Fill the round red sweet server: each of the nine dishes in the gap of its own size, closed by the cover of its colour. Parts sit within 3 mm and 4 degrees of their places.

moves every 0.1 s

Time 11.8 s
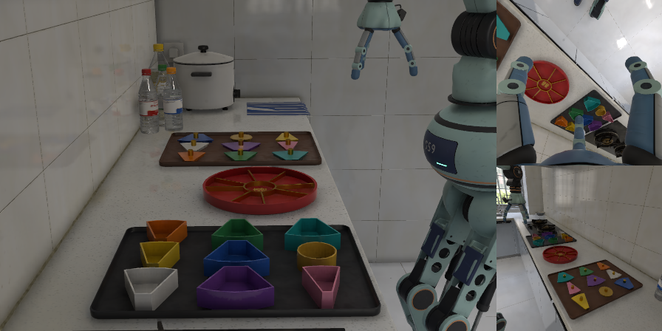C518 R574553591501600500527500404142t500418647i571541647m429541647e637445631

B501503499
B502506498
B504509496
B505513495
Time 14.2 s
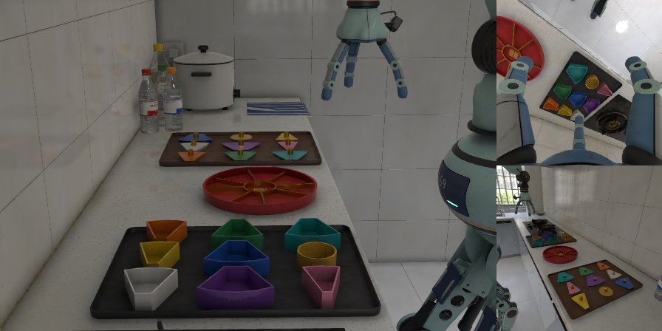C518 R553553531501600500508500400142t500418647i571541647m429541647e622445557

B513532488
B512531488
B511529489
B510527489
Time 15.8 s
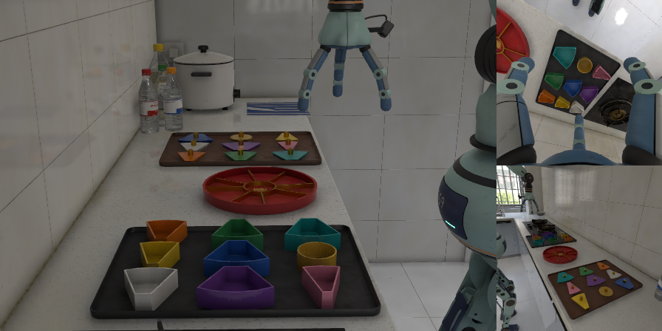C518 R541553508501600500492500400138t500423647i567538647m433538647e612445530

R496500495500529500500t500510499i491495499m509495499
R495500495500535500500t500507499i491495499m509495499
R495500494499537500500t500506500i490495500m510495500
R495500494499539500500t500505500i489494500m511494500
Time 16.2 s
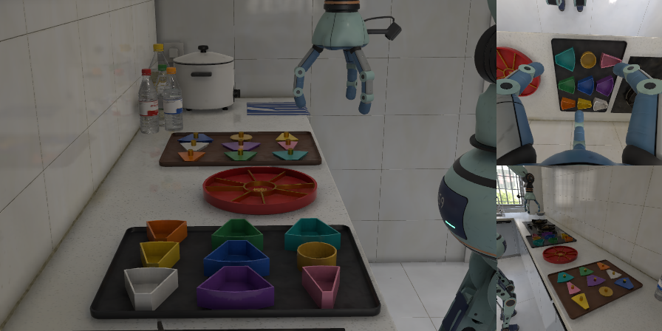C518 R539553506501600500447500415111t500435646i554531646m446531646e610446529

R495502494500540500500t500506500i490494500m510494500
R495510494500539500500t500507500i496497500m504497500
R494519494500539500500t500508500i496498500m504498500
R494531494500539500500t500509500i498499500m502499500
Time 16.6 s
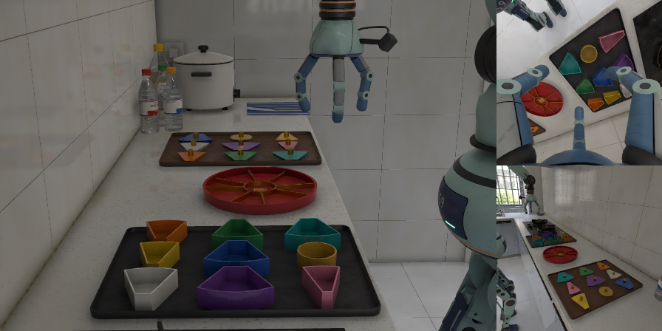C518 R537557503501600500408501460093t500443646i546526647m454526647e605447527

R494541493500539501500t500504500i489494499m511494499
R495546493499540501500t500501500i499499500m501499500
R495546494499540501500t500501500i498499500m502499500
R495545494500539500500t500502500i504502500m496502500
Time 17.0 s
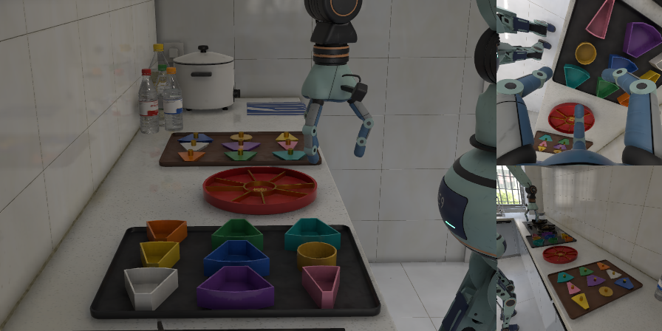C518 R534576500500600500402500519083t500447646i541524646m459524646e592452522

R495545494500539500500
R495545494500538501500
R496545494499538501500
R496544494499537501500
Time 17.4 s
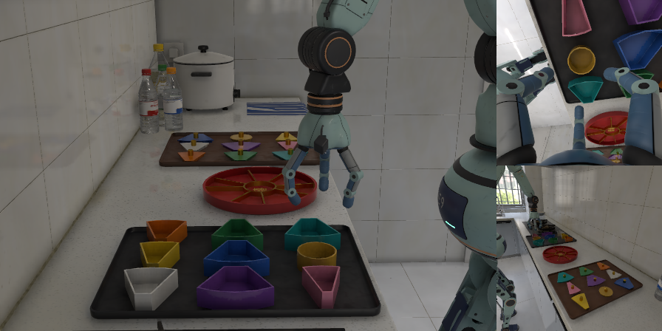C518 R533594498501600501423500564085t500449646i543525646m457525646e576461516

R496541495500533501500
R497530497500523500500
R498520498499515500500
R499509499499507501500
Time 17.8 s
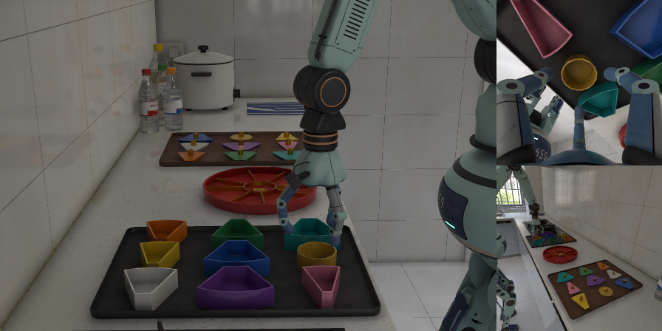C518 R531610496501600500459500591085t500449646i543525646m457525646e566469512

R500502500500502501500
hold
hold
R500510499500501500500t500505500i495498500m505498500
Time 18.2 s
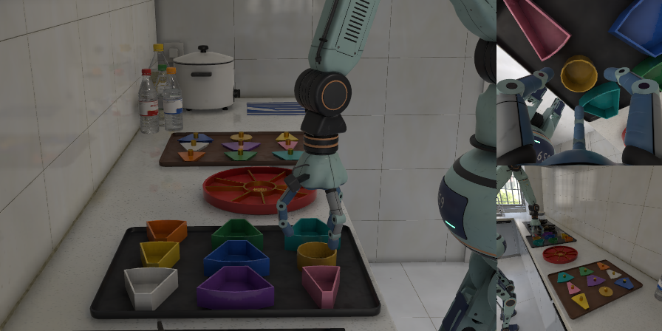C518 R531610496500600500460500592085t500449646i543525646m457525646e566469511

R500520498
R500522499t500505500i496497500m504497500
R500518500t500505500i496497500m504497500
R500511500t500505500i496497500m504497500
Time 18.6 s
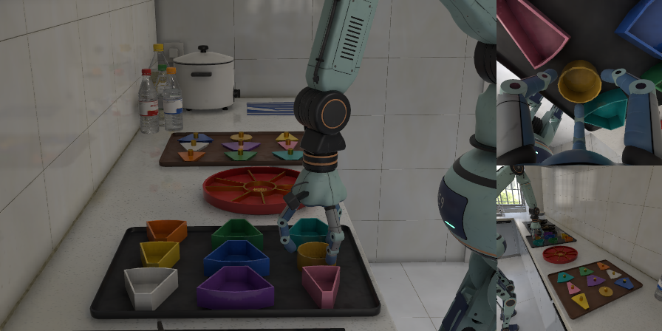C518 R531619496500600500461500592074t500455647i539522646m461522646e561475509

R500506500t500505500i496498500m504498500
Rt500505500i496498500m504498500
Rt500505499i494497499m506497499
Rt500516496i479488494m521488494
R500499500t500527491i467481486m533481486
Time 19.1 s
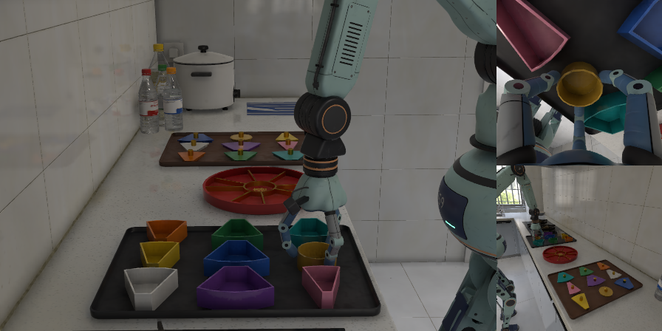C518 R531620496500600500461500592066t500459646i536521646m465520646e560476509

R500492500t500530489i463479483m536479483
R500483501i464479483
R499473505
R497467513
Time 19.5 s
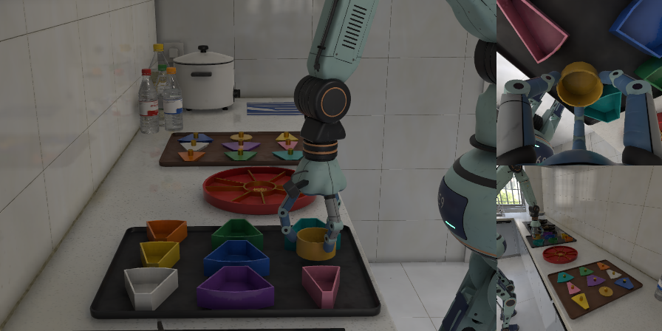C518 R531611497500600500461500592064t500460646i535521646m465520646e564471511

R493474527t500528490i465478483
R490486542
R487495553
R485499560
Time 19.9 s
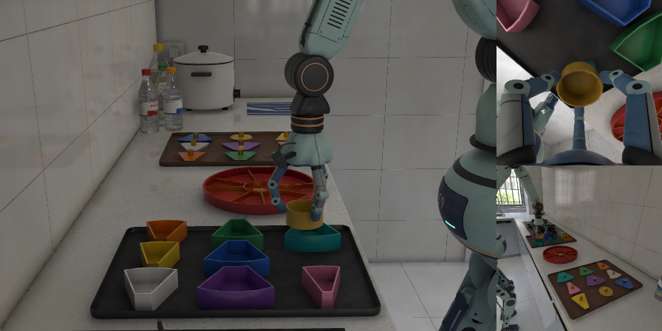C518 R526606516500600499461501592064t500460646i535521646m465520646e567466522

R484500563
R484500565
R484500564
R484500563
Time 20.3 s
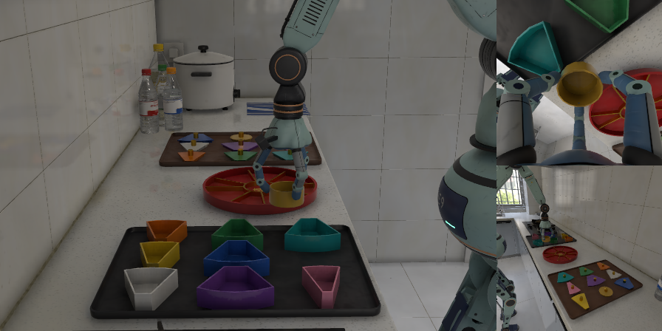C518 R520606540500600499461501592064t500460646i535521646m465520646e564468537

R484500564
R484500564
R485500563
R485500563
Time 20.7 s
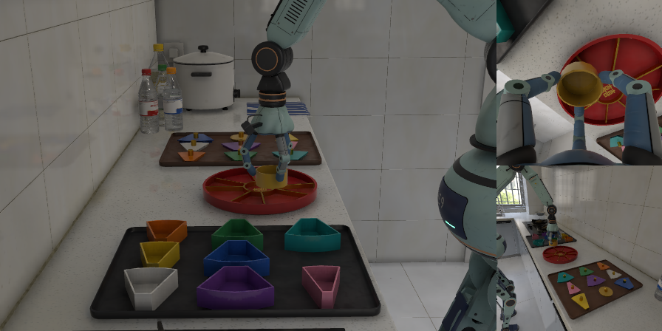C518 R513606571500600499461501592064t500460646i535521646m465520646e562473551

R486502559502501500500
R487504554
R490506540
R493506524
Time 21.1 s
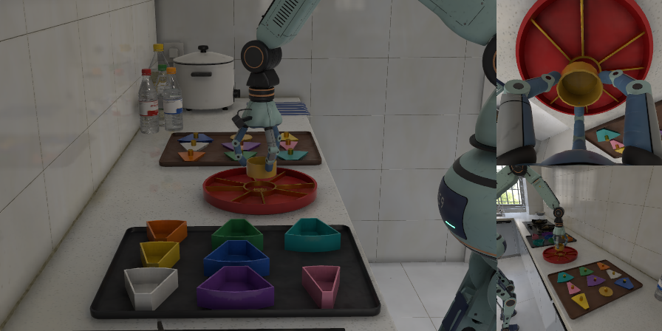C518 R508608592500600500462501593064t500460646i535521646m465520646e559480563

R497504510
R499501502
Ri465477483m536481483
hold
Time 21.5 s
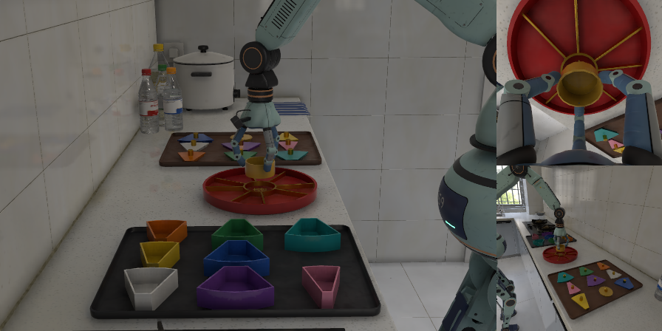C518 R507608593500600500462500593064t500460646i535521646m466520646e559482564

R500500500
hold
hold
R500507499
R500513499
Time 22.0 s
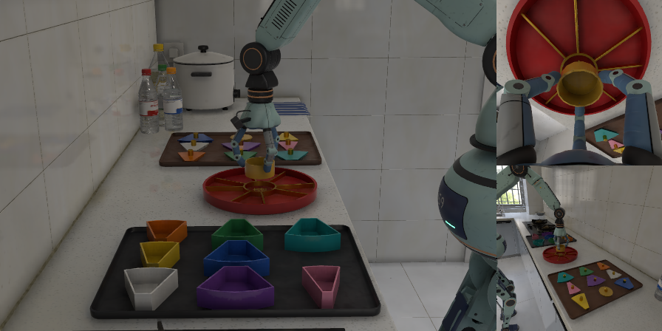C518 R507610593500600500462500593064t500460646i536520646m466521646e558482564

R500514499
R500511499
R500509500500499501500
R500509500
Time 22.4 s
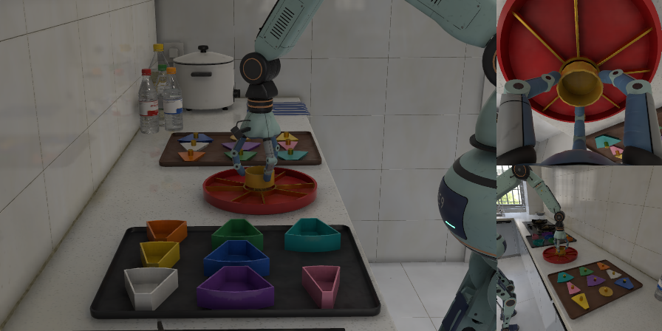C518 R507615593500600500461500592064t500460646i536520646m466521646e556486565

R500509500
R500508500
R500506500i464478483m535479483
R500504500
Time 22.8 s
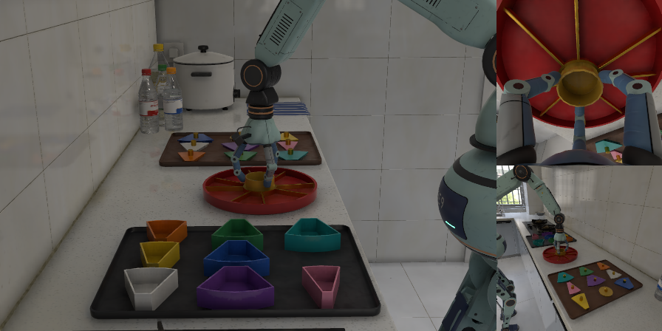C518 R507618593499600500461500592064t500460646i536520646m466521646e555488566

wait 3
Rt500515496i481488494m519489494
Rt500501500i499500500m501500500
Rt500498500i502501500m498501500
R500499500500499500500t500496500i503502500m497502500
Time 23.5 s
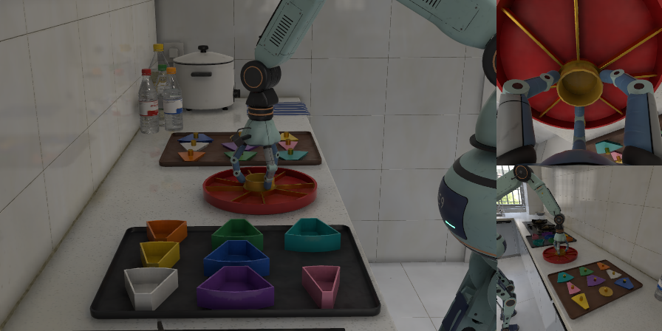C518 R507619593499600500461500592069t500458646i538522646m464522646e555488566

R500495500t500494500i505502500m495503500
R500490500t500494500i505502500m495503500
R501486500t500496500i503501500m496502500
R500484500
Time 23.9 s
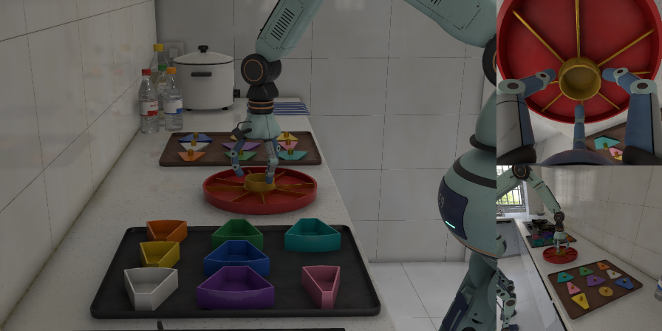C518 R507614593499600500460499592080t500452646i542524646m459524646e556486565

R500489500
hold
hold
hold
R499496495500497500500t500512500i489494500m510494500
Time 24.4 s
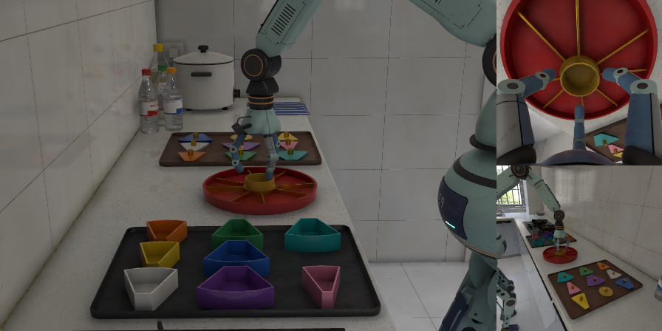C518 R507612593499600500460500592080t500452646i542524646m459524646e558484565

R499492489500493500500
R498492480500487500500t500512500i489494500m510494500
R498496471500482499500t500511500i490494500m510494500
R497498465500478499500t500511500i490494500m510494500
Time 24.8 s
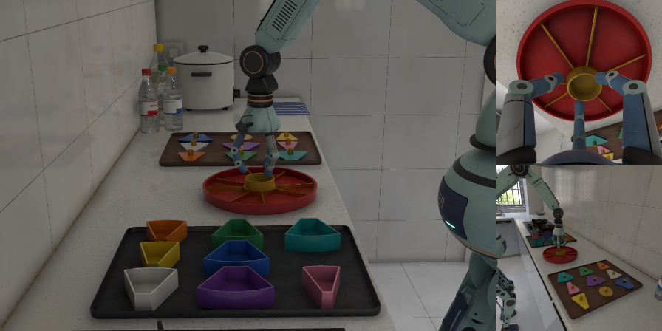C518 R507610586499600500448499585056t500464646i531518646m468519646e558481560

R497500463500476500500t500511500i490494500m510494500
R497500462500475500500i494497500
R497500461500474500500t500506498i491495497m509495497
R497500461499475500500t500503500i496498500m503498500
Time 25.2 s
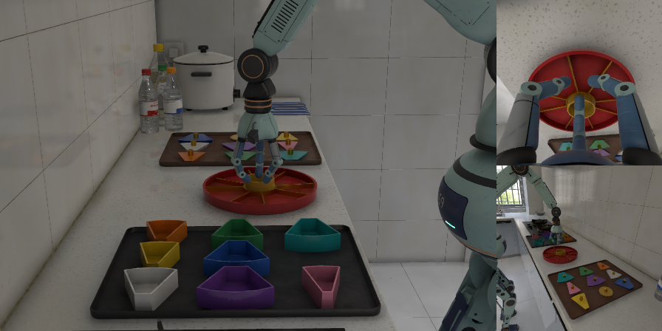C518 R505609570500600501421499561032t500477646i521512646m479512646e557478551

R497500460499475500500t500506498i492495497m508495497
R496500461500474500500t500515494i481489490m518489490
R497500461500474500500t500501500i497498499m503498499
R497500461500475499500t500507497i490494495m510494495
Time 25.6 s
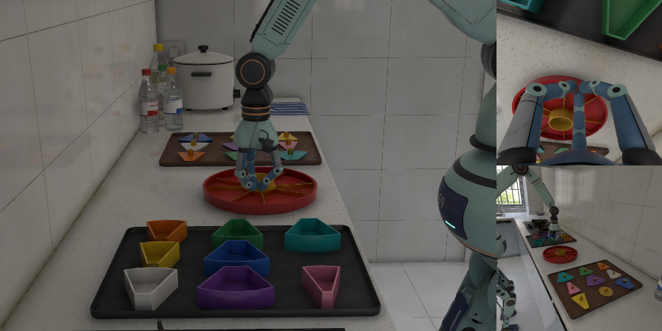C518 R504609551499600500402499521002t500488642i507503640m492504640e556477542

R497500461500475499500t500492504i511507506m490506506
R497500462499475500500t500494503
R497500462499475500500
R497502464500477500500
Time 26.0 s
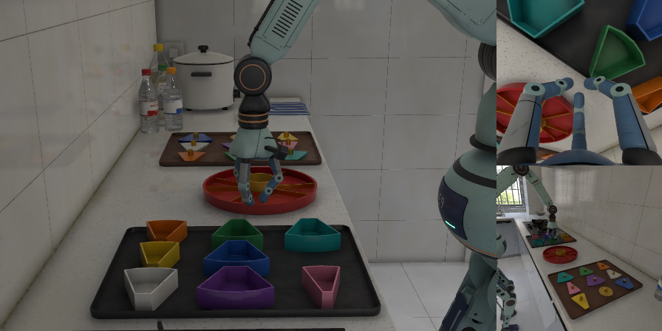C518 R502609535500600500401500484021t500481646i516509646m484509646e555477533

R497505467500479500500
R498507477500485500500
R499507487499491500500
R499505494499496500500
